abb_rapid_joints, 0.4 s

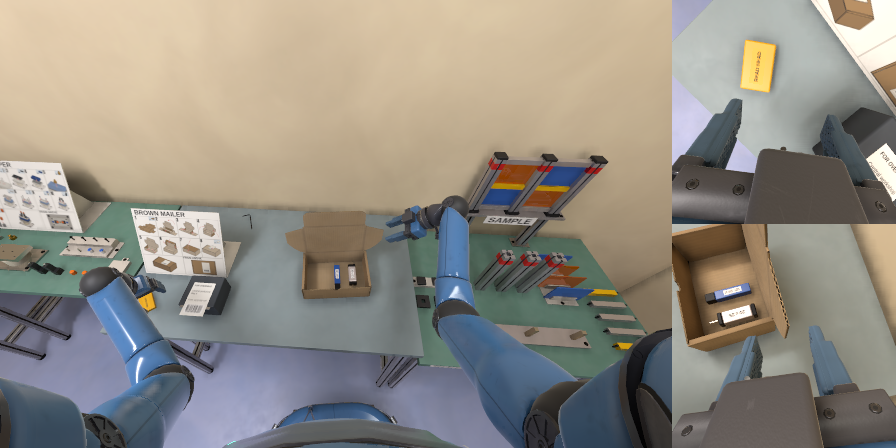R joints 16 30 74 45 -98 -91, 643 -220 196, 24 66 -72, 97 -18 15, 50. L joints 44 20 83 4 -84 -12, 489 584 110, 29 18 -94, 52 -85 0, 82. Torso joints 796. Base. Camera 108 -4 869, 65 -3 -76, -5 -100 0
T_ROB_R: MoveAbsJ [16.5,30.3,73.5,44.7,-97.7,-90.6], vmax, fine, tool0;
T_ROB_R: g_MoveTo 49.6;
T_ROB_L: MoveAbsJ [43.7,20.0,83.4,4.1,-84.0,-11.7], vmax, fine, tool0;
T_ROB_L: g_MoveTo 81.6;
Set_torso [796.5];
Set_base [0.0,0.0,0.0];

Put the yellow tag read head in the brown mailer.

T_ROB_R: MoveAbsJ [16.6,30.4,73.4,44.8,-97.7,-90.7], vmax, fine, tool0;
T_ROB_L: MoveAbsJ [47.4,23.9,77.1,5.0,-81.2,-14.3], vmax, fine, tool0;
Set_base [0.0,0.1,0.0];
